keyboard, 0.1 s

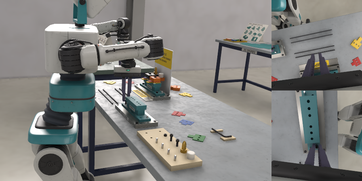R -25 484 1520, 0 100 0, -99 0 -16, 12. L -62 394 1780, 0 100 0, -32 0 95, 17. Base. Camera 546, 1 28 96, 100 -5 0

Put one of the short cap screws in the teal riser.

R> f3 x12
